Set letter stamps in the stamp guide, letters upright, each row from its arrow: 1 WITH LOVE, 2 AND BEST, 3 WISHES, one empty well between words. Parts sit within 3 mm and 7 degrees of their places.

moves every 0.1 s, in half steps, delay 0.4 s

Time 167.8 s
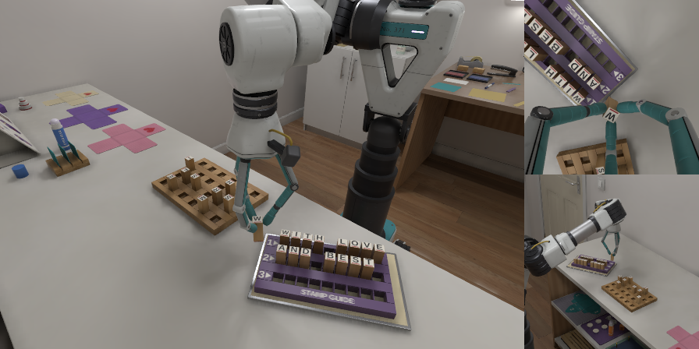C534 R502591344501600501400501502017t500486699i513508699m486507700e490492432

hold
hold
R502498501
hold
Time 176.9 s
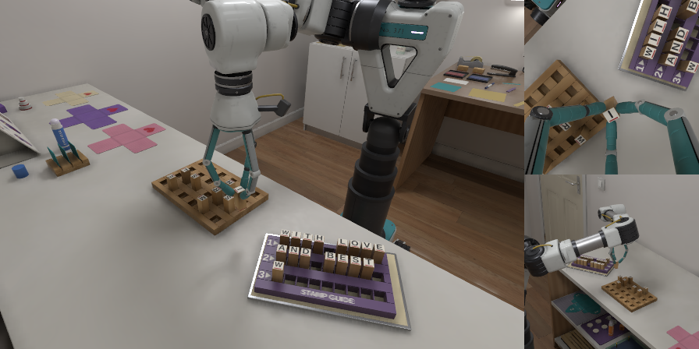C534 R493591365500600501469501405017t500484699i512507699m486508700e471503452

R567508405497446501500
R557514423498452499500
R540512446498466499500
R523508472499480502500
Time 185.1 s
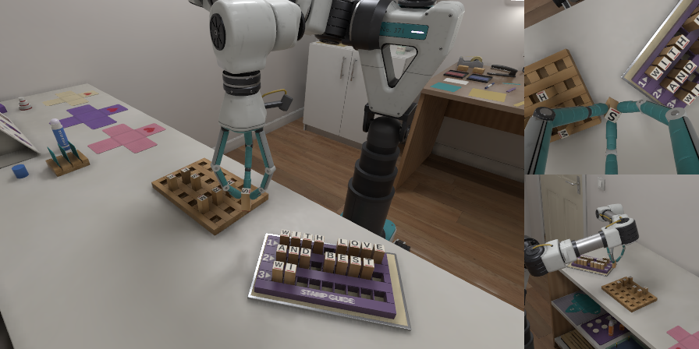C534 R495591367500600500479500402016t500488699i514508700m487507700e470503454

R539496450497580501500
R541496451498580499500
R541498451498578499500
R539500450500576500500
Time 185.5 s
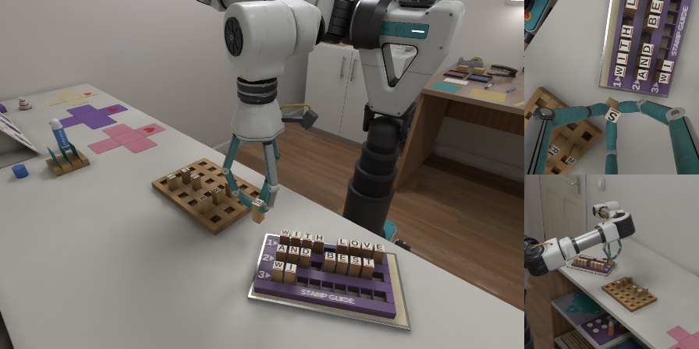C534 R501591358500600500436500423016t500488699i514508700m487507700e476501445

R539500450500574500500e543494450
R541498451500570500500
R541500449498566499500
R541504451498562499500
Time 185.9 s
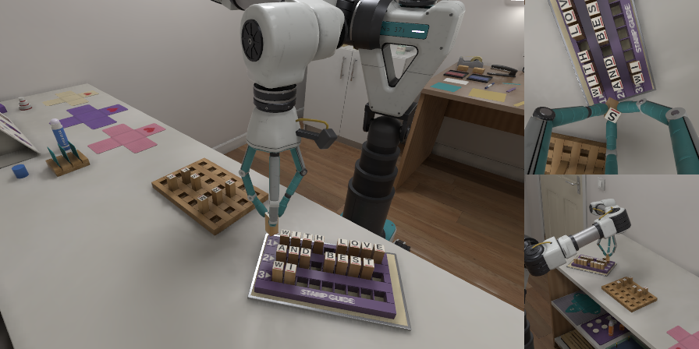C534 R507591351501600499411500454016t500488699i514508699m487507700e480500439

R539508450498556499500
R538510452500548500500
R530508462500534500500
R521504478499520502500
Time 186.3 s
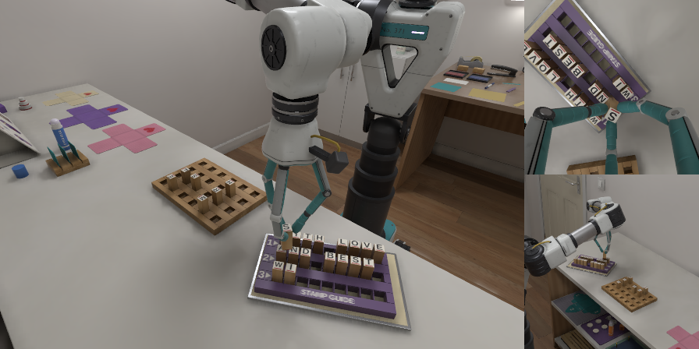C534 R514591341501600499400501498016t500488699i514508700m487507700e489499429

R510500491
hold
hold
hold
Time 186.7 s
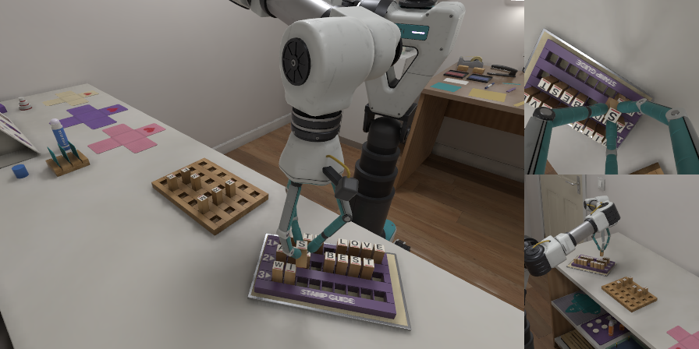C534 R518593334501600500402501520016t500488699i514508700m487507700e496501422

R508510501500500506500
R512524502499500510500
R512538502499500510500e513506488
R508546501
R504544501
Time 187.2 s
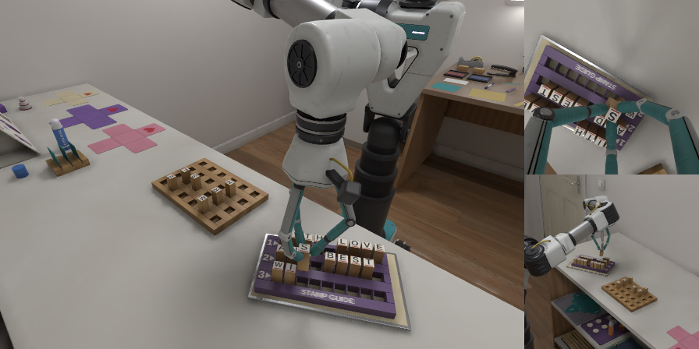C534 R519593334499600499402500521016t500488699i514508700m487507700e496501422

R504542501
R502538501
R502532501
R502522501
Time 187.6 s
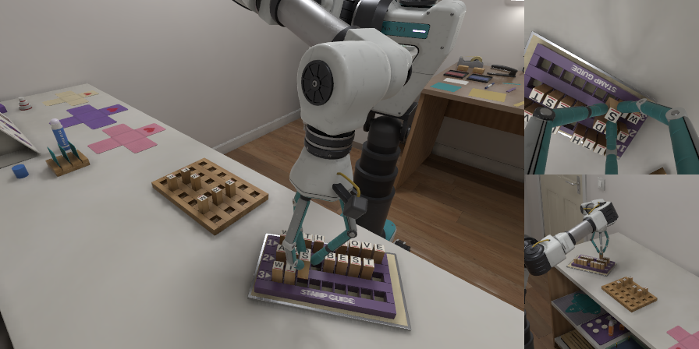C534 R520600334495600499402495522016t500488699i514508699m487507700e498502420

hold
hold
hold
Rt500501500i494498498m506499498
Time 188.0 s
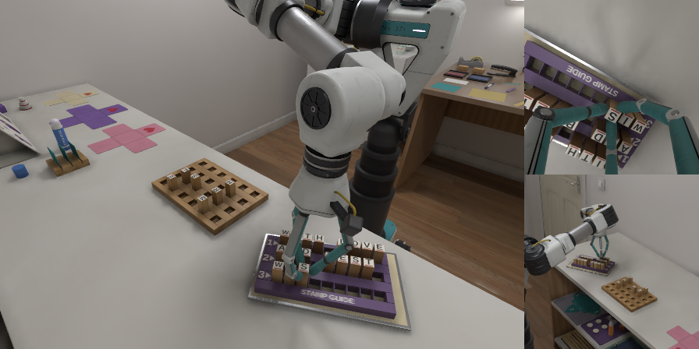C534 R520606334495600499402495521016t500488699i514508699m487507700e497506419

Ri498499500m502499500
Rt500499500i501500500m499500500
Rt500499500i501501500m499501500
Rt500498500i501501500m499501500
Rt500497500i502502500m498502500
Rt500496500i503502500m497502500
Ri502501500m498501500
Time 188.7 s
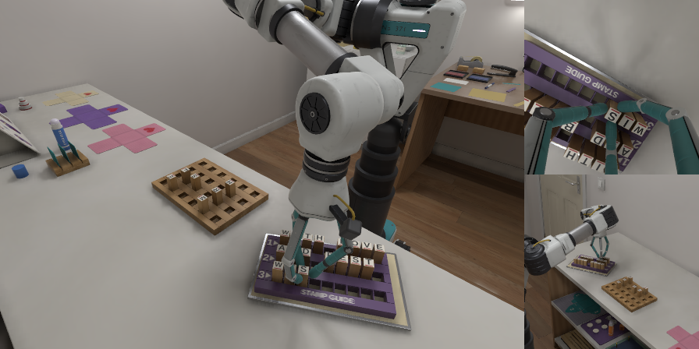C534 R520607334495600498402496521019t500487699i515508700m485508700e497506419

Rt500497500
hold
R504494501
R504476501500498500500
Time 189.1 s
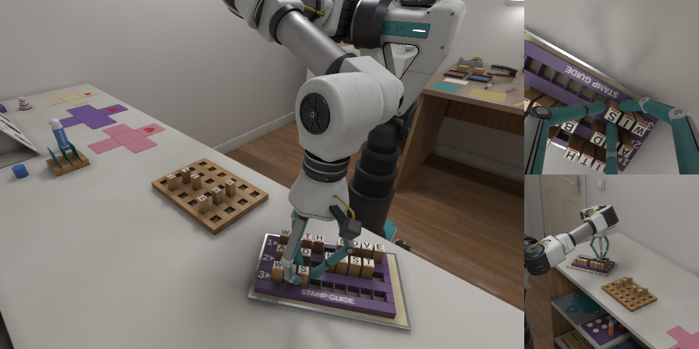C534 R519607334495600498402496521025t500483699i517510700m483510700e497506419

R501454504502494501500
R492444516502480501500
R484450533502466501500e475474529
R475466546502454501500e462478542
R470478555503446499500e454486547
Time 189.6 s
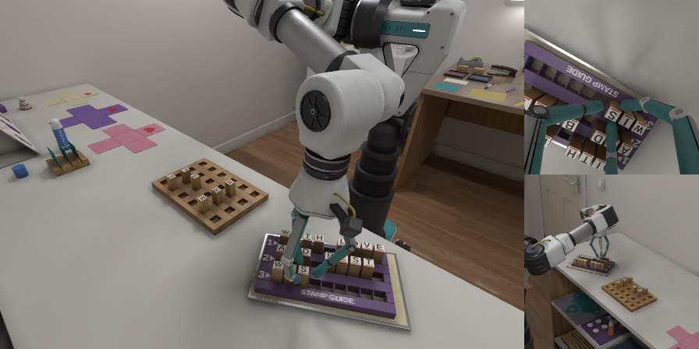C534 R520604334495600498402496520027t500481699i518510700m483510700e497505420

R468490561504438499500e451496548
R467494563504434499500e448504552
R465498564504430499500e450506552
R465498564504428499500e452506553
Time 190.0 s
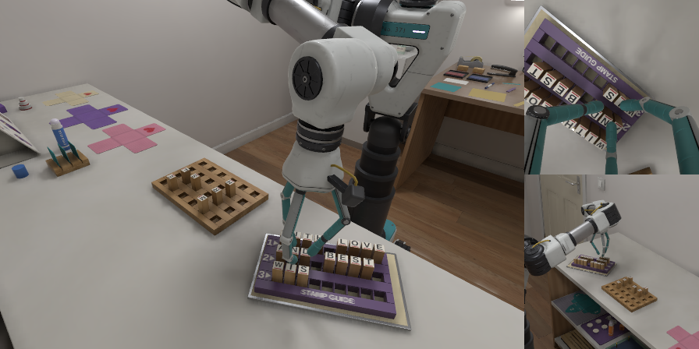C534 R516598340495600498400495497027t500481699i518510700m483510700e491500426

R465500564504424499500
R465498562504422499500
R467498565504420499500
R465498562504418499500
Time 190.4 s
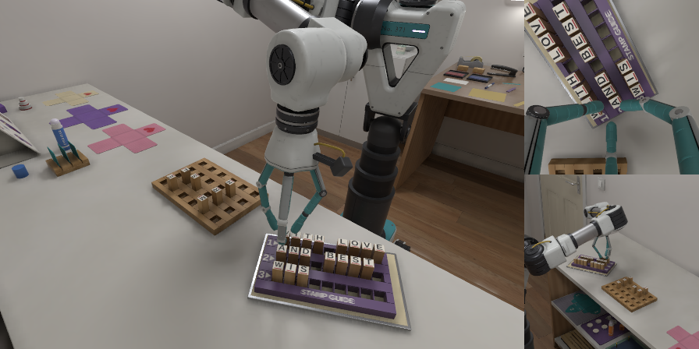C534 R510597351496600499409496459027t500481699i518510700m483510700e483500436

R467498563503418499500e462510561
R465498562503416499500e465506562
R465498562502416501500
R465496562502418501500
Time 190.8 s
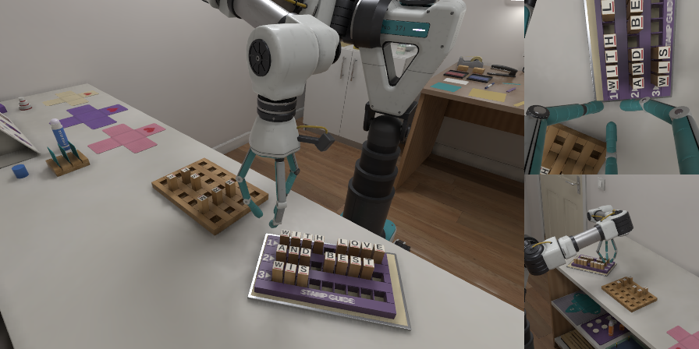C534 R503597361497600499437498423027t500481699i518510700m483510700e475502446

R467498565504418501500
R467496565504420499500
R467498563503422499500e475512563
R465498562503426499500
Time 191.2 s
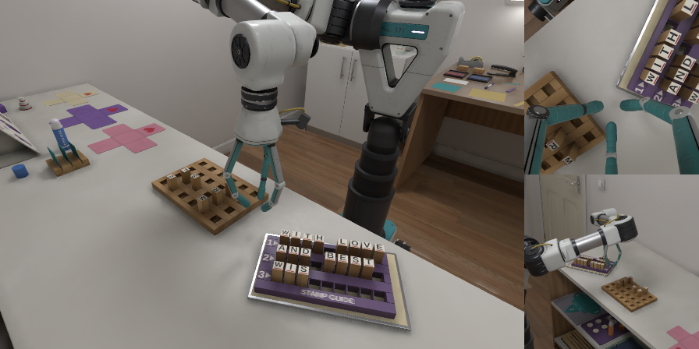C534 R497597372498600499480498402027t500481699i518510700m483510700e469503457

R465498562503428499500
R467498563503432499500
R467502563503436499500
R468508561500442500500
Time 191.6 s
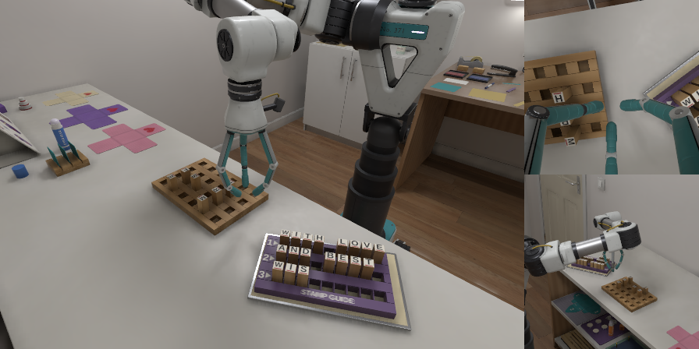C534 R491597382499600499525500403027t500481699i518510700m483510700e465505469

R472518554500450500500
R476526543500460500500e490516545
R486522527502474501500e495512526
R495512513
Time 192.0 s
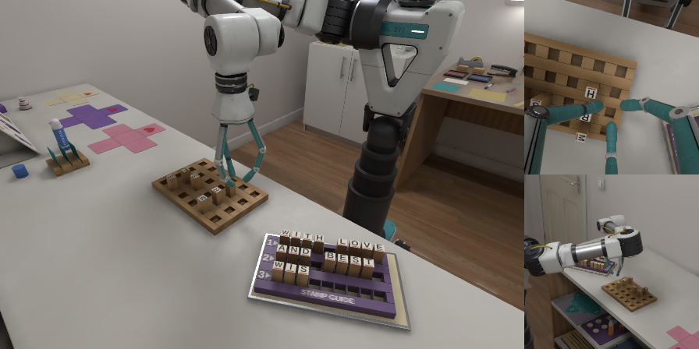C534 R485598393500600500559500419027t500481699i518510700m483510700e461508480

hold
hold
hold
R503508499
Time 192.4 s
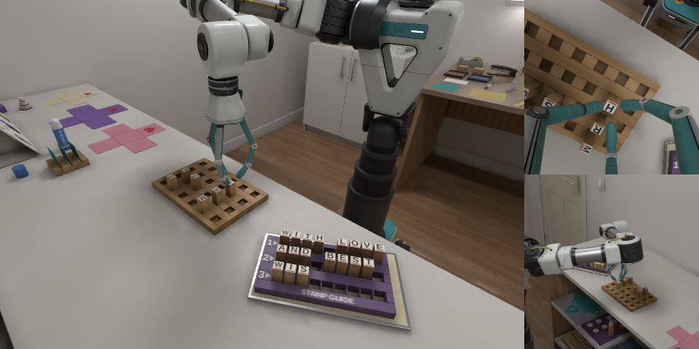C534 R482602398500600500573500432027t500481699i518510700m483510700e460510486

R503518499
R502524501
R502524501
R504516501
hold
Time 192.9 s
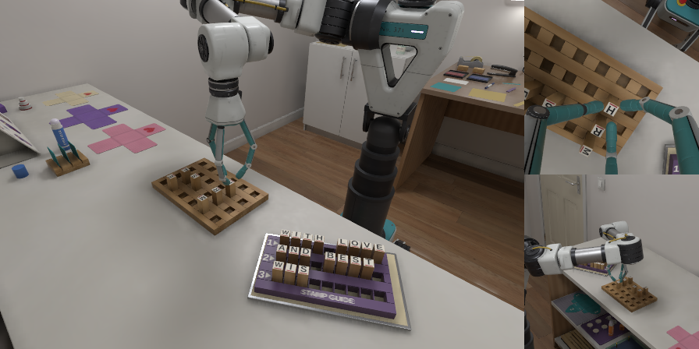C534 R482603399500600500573500432027t500481699i518510700m483510700e460511485

hold
hold
Rt500502501i497499500m503499500
Rt500504501i495497500m505497500
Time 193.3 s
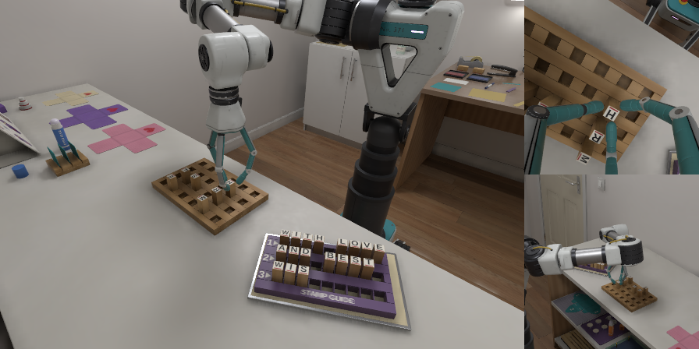C534 R482606399500600500573500432027t500481699i518510700m483510700e460512485

Rt500505500i495497500
Rt500506500i495497500m505497500
Rt500502499i497499499m503499499
Rt500505498i493496497m507496497
R502494501t500504498
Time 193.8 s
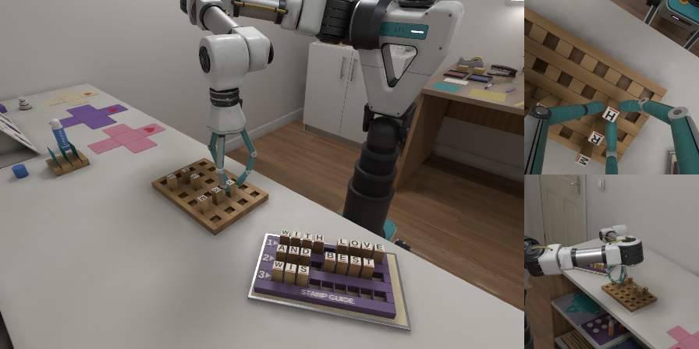C534 R482607399500600500573500432020t500483700i515508700m486508700e460512485

R502472501500502500500
R503444499500508500500i494498498m506498498
R506424496500522500500e506468506
R511420487500538500500e509460499
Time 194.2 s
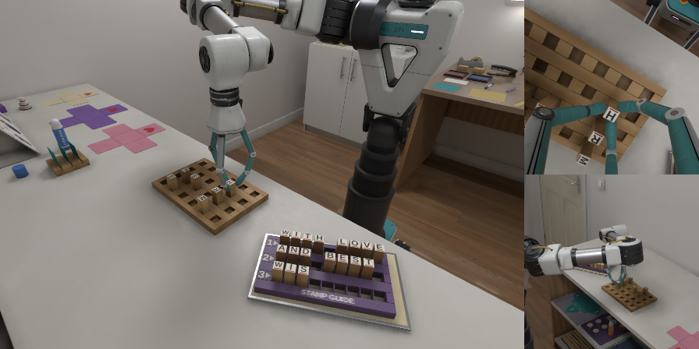C534 R482607399500600500573500432017t500486699i514507700m486507700e460512485

R523434470500552500500
R534454453500562500500
R543472437500568500500
R547484432500572500500
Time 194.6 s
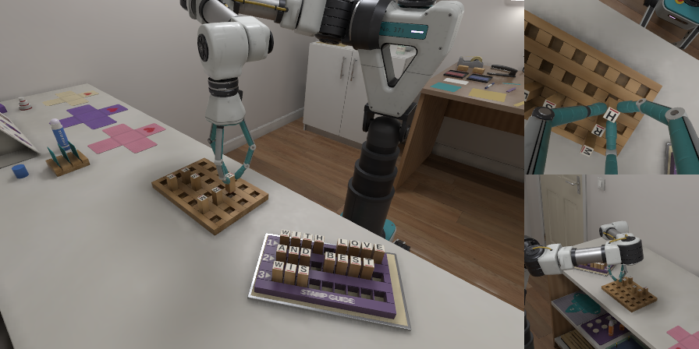C534 R482598398500600500568500427017t500486699i514507700m486507700e461508486

R549492428500576500500e521482423
R549498428500580500500e525480424
R551498429500584500500e527484425
R550498431500586500500e529488425
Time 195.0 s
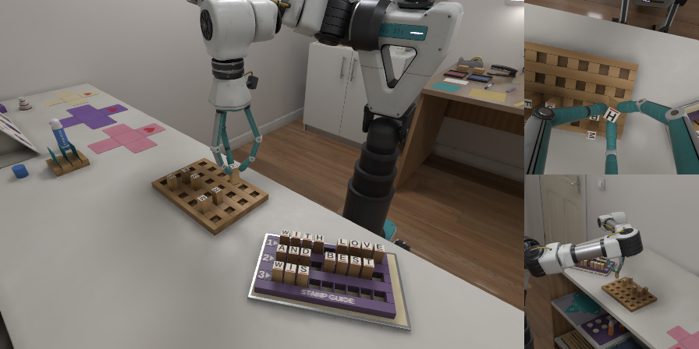C534 R487591390500600500538500408017t500486699i514507700m486507700e463503476

R549498428498588499500e532486427
R549498428498588499500t500502500i493498498m507498498
R548498430498588499500
R548496430500588500500
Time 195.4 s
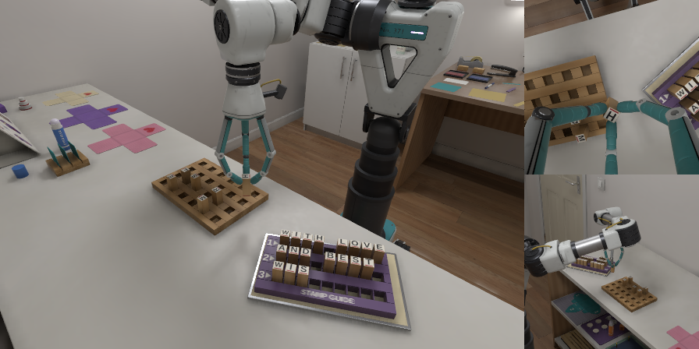C534 R495591378500600501493500400017t500486699i514507700m486507700e468500462

R551496429500588500500e545492427
R551496429500588500500e551486429
R551498429498586499500
R548498430497582501500
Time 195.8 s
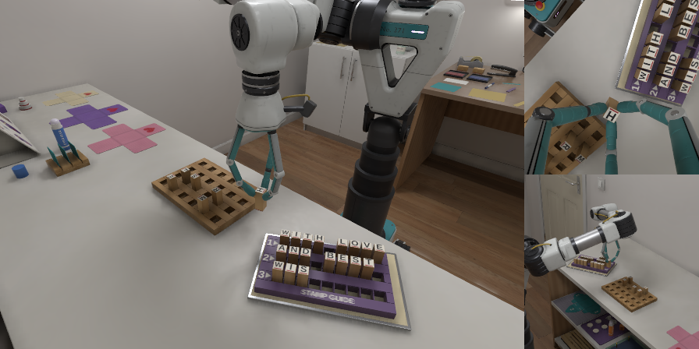C534 R503591366500600500445501417017t500486700i514508700m487508700e475497450

R548498430498578499500
R548500430500574500500
R549502428500570500500e563506431
R548506430500566500500
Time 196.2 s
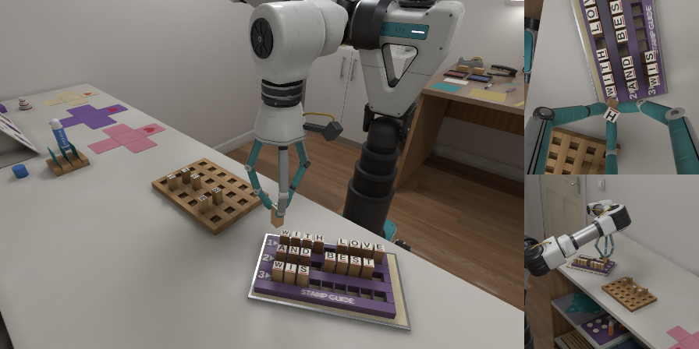C534 R511591354501600501411501454017t500486700i514508700m487508700e483495437

R547510434499558502500
R541512443497548501500
R530510462497530501500
R517504481
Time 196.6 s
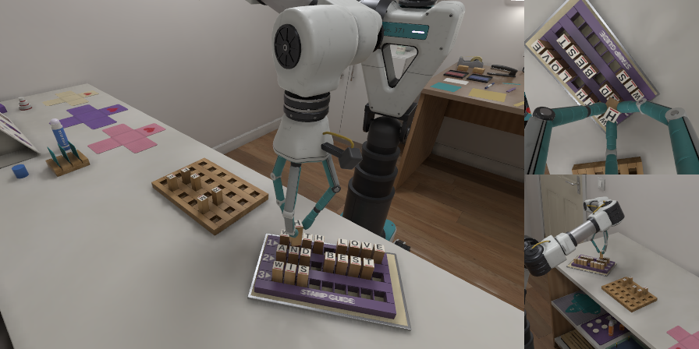C534 R518591342501600501400501495017t500486700i514508700m487508700e494496426

hold
hold
R502498501500500500500
hold
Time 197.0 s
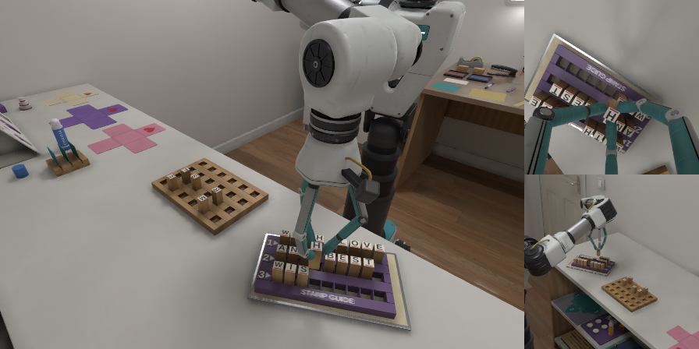C534 R524593333501600500402501520017t500486700i514508700m487508700e500498420

hold
hold
R504508501
R506522502497500501500
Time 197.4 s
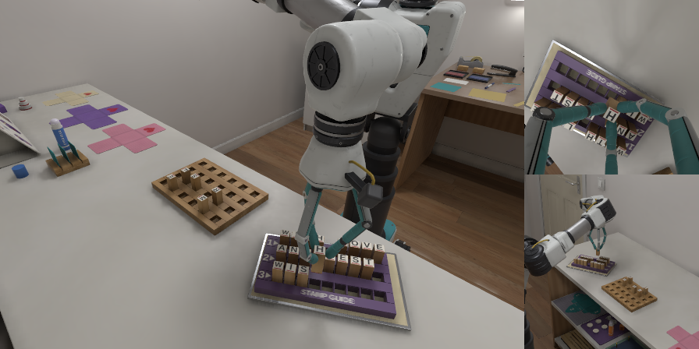C534 R524593333501600500402501521017t500486700i514508700m487508700e500498420

R504538501
R504546501e498520493
R502546501
R504542501
R504536499
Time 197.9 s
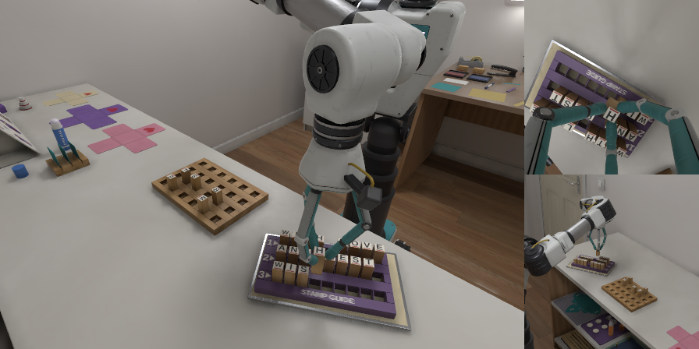C534 R524595333501600500402501521017t500486700i514508700m487508700e500499419

R502532501
R502522501
hold
hold
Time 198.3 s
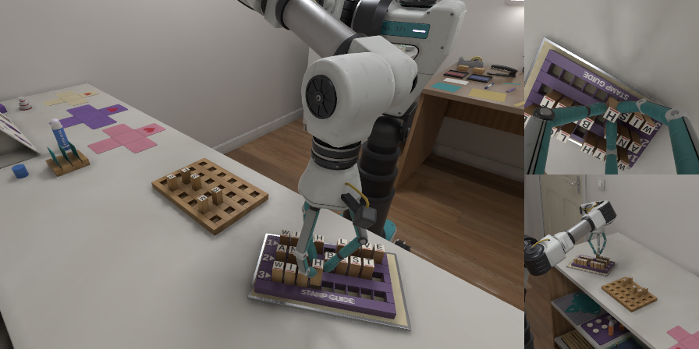C534 R525603333500600499402501521017t500486700i514508700m487508700e500503418

hold
Rt500502499i494499498m506499498
Rt500501500i498500500m502500500
Rt500499500i501500500m499500500
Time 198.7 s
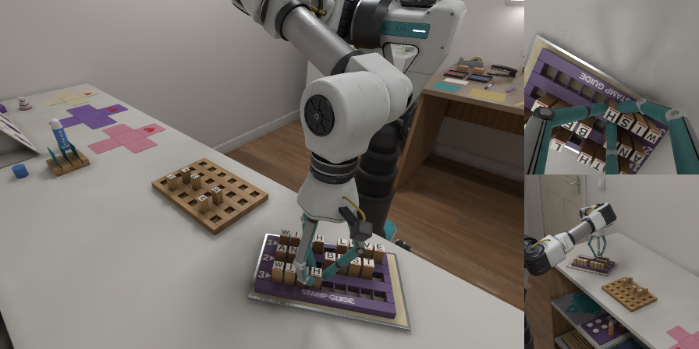C534 R525607333500600499402501521017t500486700i514508700m487508700e500504418

Rt500498500i501500500m499500500
Rt500497500i502501500m498501500
Rt500497500m498502500
Rt500496500i503502500m497502500
Ri502501500m498501500
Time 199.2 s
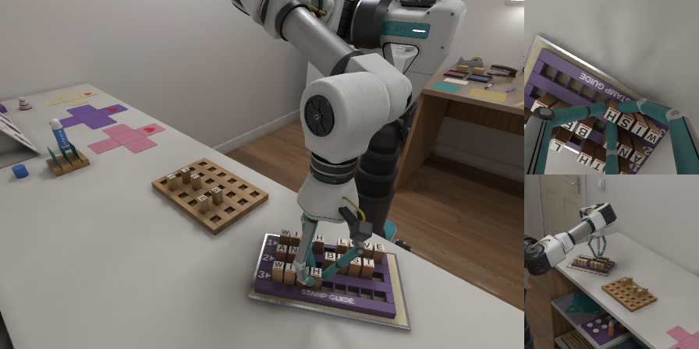C534 R525607333500600499402501521019t500485700i515508700m485508700e500504418

hold
hold
R502494501
R502474501500498500500i499500500
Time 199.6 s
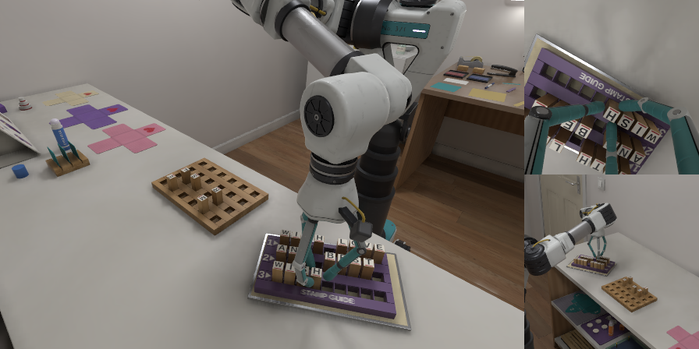C534 R524607333500600499402501521026t500481700i517509700m483510700e500504418

R498452506500494500500
R480442521500480500500
R460446541500466500500
R440464557500452500500
R431482565501444503500
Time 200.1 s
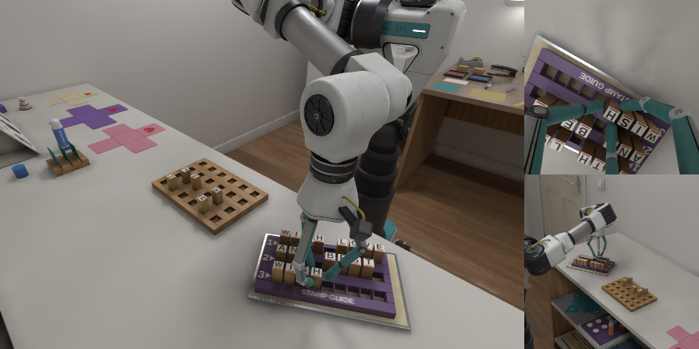C534 R524605333500600499402501521027t500480700i518510700m482510700e499503419

R425492569501438503500e440494562
R427496570501434503500e441498566
R426498571502430501500e444498569
R426500571502428501500
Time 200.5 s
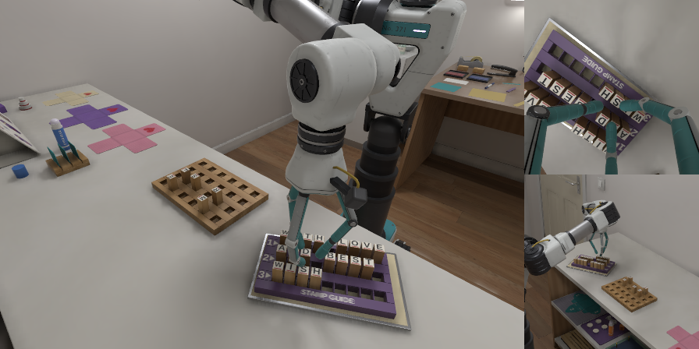C534 R517597339501600498400501501027t500480700i517510700m482510700e490500428

R424500571502424501500
R425496569502422501500
R427496570499420502500
R427498570501418503500e456516578
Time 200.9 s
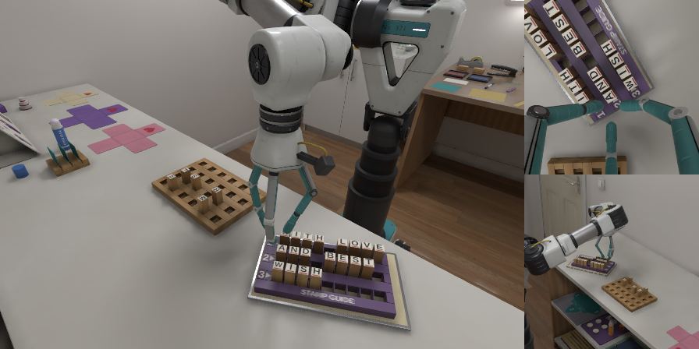C534 R504597351500600499407500463027t500480700i517510700m482510700e480499439

R424500571501416503500e459518575
R424498571502416501500e463518576
R425496569502418501500e467516575
R427496570502418501500e470520574
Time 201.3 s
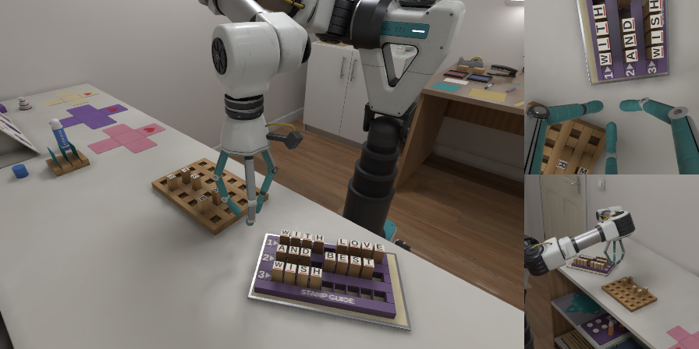C534 R491597363500600499432499426027t500480700i517510700m482510700e471501453

R427498570501418503500e472522573
R427498570502420501500e477520572
R426498571502422501500e480520576
R424498571502426501500e483520572
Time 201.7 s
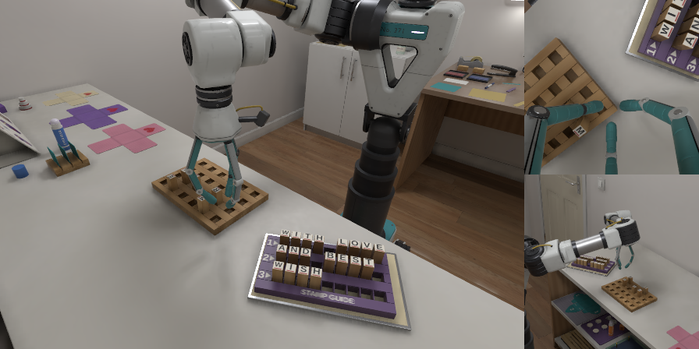C534 R478597374500600499474499403027t500480700i517510700m482510700e466504466

R424498571499428502500e485516571
R425498569499432502500e487520567
R427500570501436503500e491518562
R430506566502442501500
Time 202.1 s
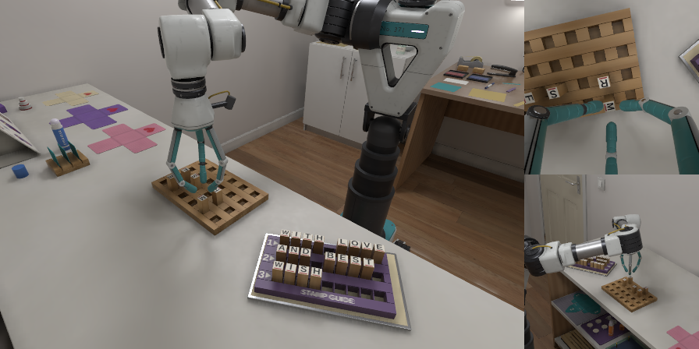C534 R467597385500600499515499401027t500480700i517510700m482510700e463506475

R440516555502450501500
R456526542500460500500
R476522526499474502500
hold
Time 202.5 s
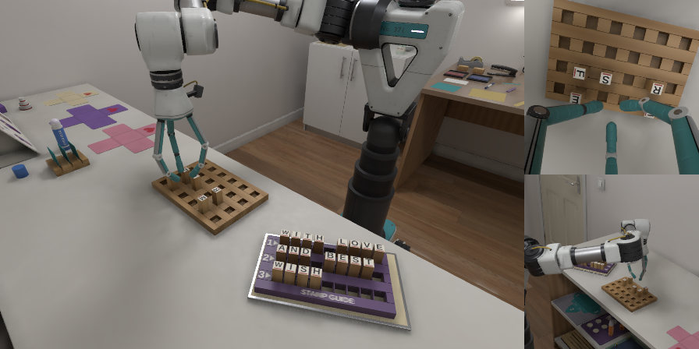C534 R454597396500600499552499415027t500480700i517510700m482510700e460509488

R499502504
R502498501502498501500
hold
hold
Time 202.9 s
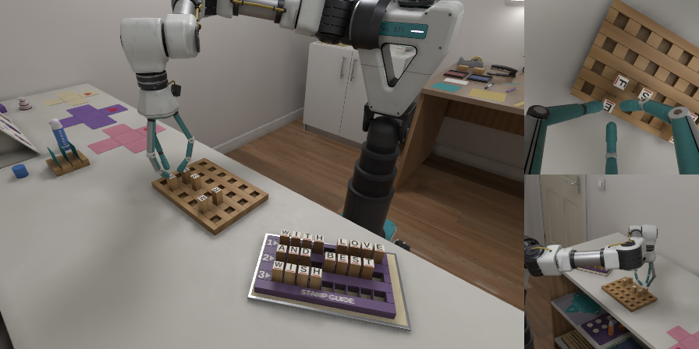C534 R445601404500600499572499431027t500480700i517510700m482510700e460513495

hold
R504508501
R503518499
R503526499
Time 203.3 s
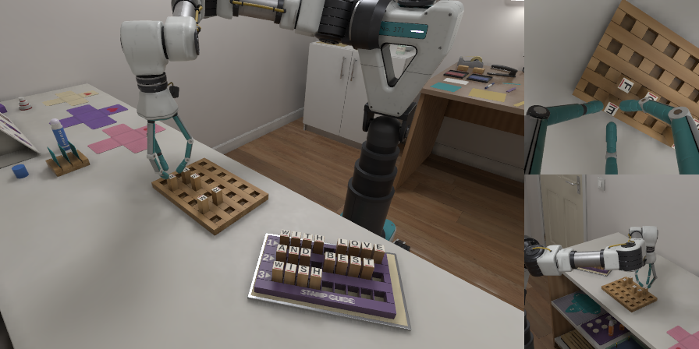C534 R444602405500600500573500432027t500480700i517510700m482510700e460513494

R503524499
R504516501
hold
hold
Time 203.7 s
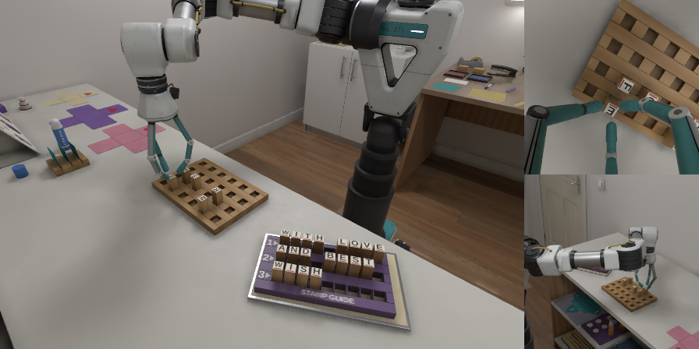C534 R445603405500600500573500432027t500480700i517510700m482510700e459513494

hold
Rt500503500i496498500m504498500
Rt500505500i494497500m505497500
Rt500505500m505497500
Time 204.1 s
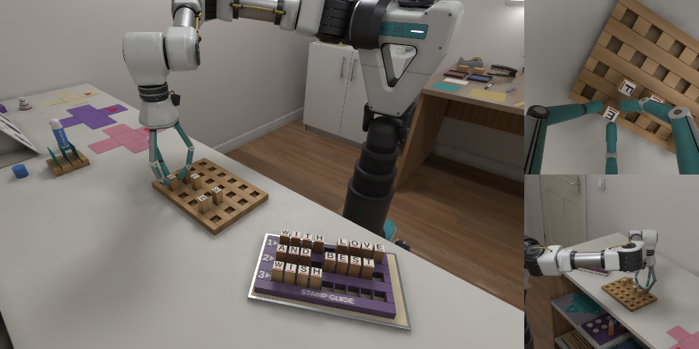C534 R445607405500600500573500432027t500480700i517510700m482510700e459515494

Rt500505500i499499499m502499499
Rt500502499i496498498m504498498
Rt500504498i492495497m508496497
R502494501500502500500
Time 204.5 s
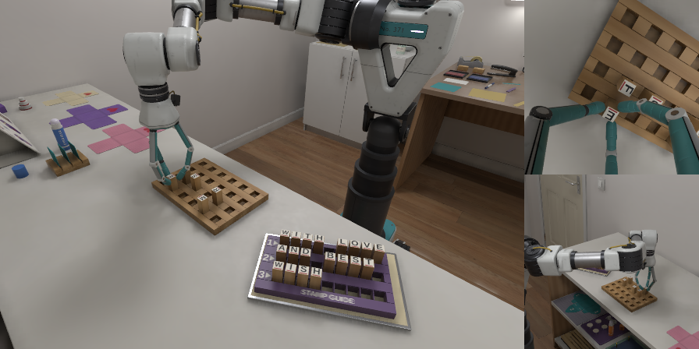C534 R445607405500600500573500432019t500484700i514508701m485508700e459515494

R502470501500504500500i492497498m507497498
R504442499500508500500m507498498e502478505
R514418490499520502500e507464498
R528412480500534500500
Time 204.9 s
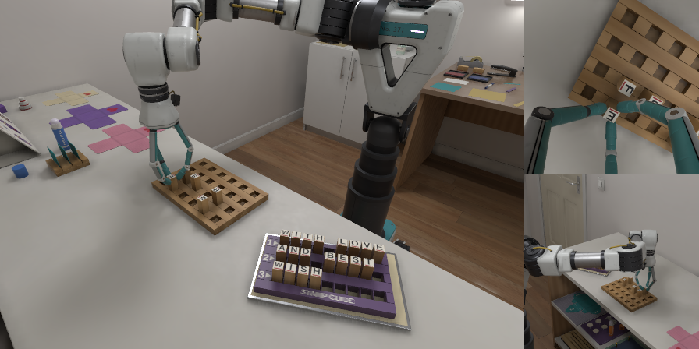C534 R445607405500600500573500432017t500486699i513507700m486507700e459515494

R550430460500546500500
R568456446500554500500
R581480433500560500500
R587492429500566500500e511478427
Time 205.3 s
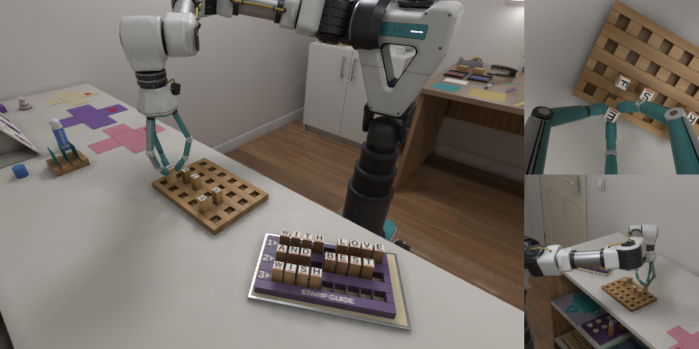C534 R446596403500600500566500425017t500486699i513507700m486507700e460510494

R587496427500570500500e513480426
R589496428500572500500e517480423
R589498429499576497500e518484426
R587498429498578499500e523480423
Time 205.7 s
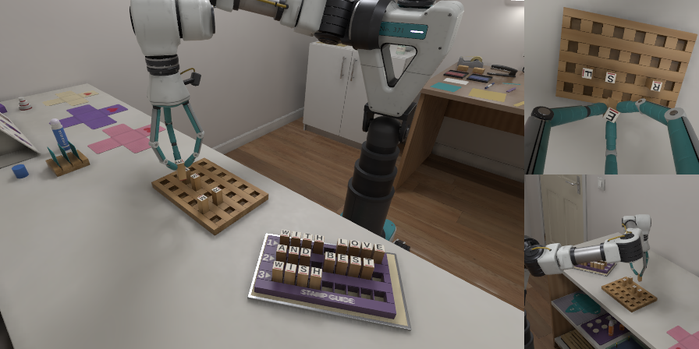C534 R458591393500600500538500407017t500486699i513507700m486507700e461506485

R587498429498580499500
R589498429500580500500t500502500i492498498
R589498428500582500500
R589496428498582499500e539480418
